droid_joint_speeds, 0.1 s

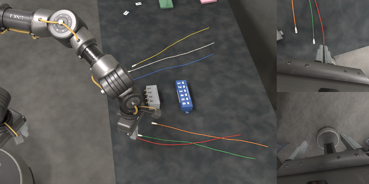R joints 138 -9 -133 104 -30 36 -156, 457 7 181, 0 0 -100, 0 -100 0, 110. L joints 99 17 -122 48 -68 22 130, 701 306 54, 11 1 -99, 10 -99 0, 3. Torso joints 668. Camera 1084 -360 1229, -31 55 -78, 86 51 2

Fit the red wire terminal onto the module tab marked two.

[0.00, 0.01, -0.01, 0.01, 0.00, -0.01, -0.01, 0.00, 0.20, 0.28, -0.14, 0.50, 0.13, 0.09, -1.14, 1.00, 0.000]
